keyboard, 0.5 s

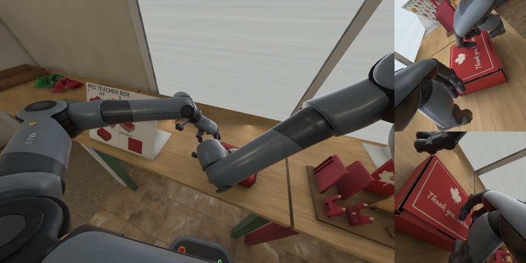R 159 486 257, 34 91 -22, 65 -5 76, 21, tips 17 21 108, 26 73 109, 6 44 75, -13 40 67. L 47 468 385, 0 100 0, -99 0 12, 31, tips 17 -23 123, 26 -71 124, 6 -71 124, -13 -40 67. Base. Head 11 46. Camera 563, 0 72 70, 100 0 0

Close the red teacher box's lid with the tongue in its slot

R> d26 r43 s1 l1 z10 thumb 0 -6 1 index 0 5 0 L> a6 r32 s3 z15 thumb 0 6 0 index 0 -6 0 middle 0 -6 0
